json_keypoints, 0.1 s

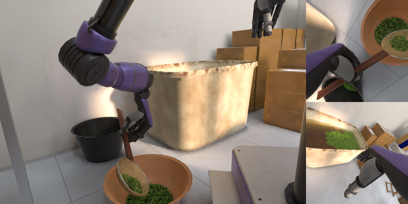R 663 8 739, 0 0 -100, 100 0 0, 168, tips 26 -19 216, 37 182 218, 7 183 219, -22 184 213, -49 181 180. L 495 716 225, -25 69 -67, -44 54 72, 34, tips 27 -52 218, 37 -112 219, 7 -111 219, -22 -109 213, -48 -110 191. Camera -485 336 683, 94 21 -25, 20 -98 -6
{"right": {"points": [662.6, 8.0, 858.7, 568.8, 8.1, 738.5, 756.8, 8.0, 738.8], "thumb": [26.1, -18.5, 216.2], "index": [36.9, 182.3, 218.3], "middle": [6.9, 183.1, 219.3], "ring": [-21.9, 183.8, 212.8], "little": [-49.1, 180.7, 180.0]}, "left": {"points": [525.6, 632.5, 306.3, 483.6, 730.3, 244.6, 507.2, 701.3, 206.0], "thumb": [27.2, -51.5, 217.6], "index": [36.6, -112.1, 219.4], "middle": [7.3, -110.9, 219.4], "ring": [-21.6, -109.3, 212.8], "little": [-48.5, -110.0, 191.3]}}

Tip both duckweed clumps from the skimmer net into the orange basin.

{"right": {"points": [662.7, 7.9, 858.3, 568.7, 8.0, 738.3, 756.7, 8.0, 738.4]}, "left": {"points": [532.2, 598.4, 291.7, 493.0, 702.9, 243.4, 508.9, 686.7, 211.4], "thumb": [25.4, -79.4, 209.5], "index": [35.6, -96.0, 214.5], "middle": [7.1, -102.6, 216.5], "ring": [-21.3, -106.0, 211.8]}}
